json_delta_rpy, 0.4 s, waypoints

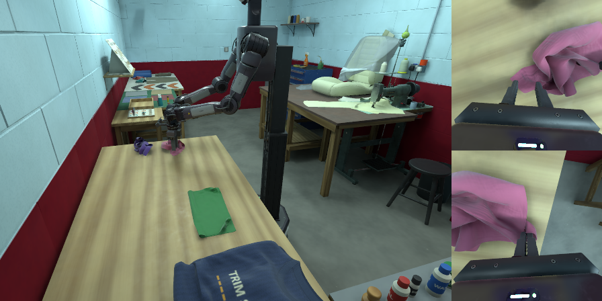R 539 -112 815, -1 2 -100, 45 -89 -3, 2. L 515 74 842, -1 -3 -100, -17 -98 3, 36. Base. Camera 267 1471 1463, -4 -91 -42, -100 4 0

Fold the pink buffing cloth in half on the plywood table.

{"right": {"position": {"x": -0.9, "y": -0.6, "z": -2.9}, "rotation": {"roll": -0.1, "pitch": 0.1, "yaw": -0.1}}, "left": {"position": {"x": 4.4, "y": 4.5, "z": -4.2}, "rotation": {"roll": -1.4, "pitch": 0.4, "yaw": 4.6}}, "base": {"forward": -0.1, "left": 0.2, "turn_left": 0.0}}
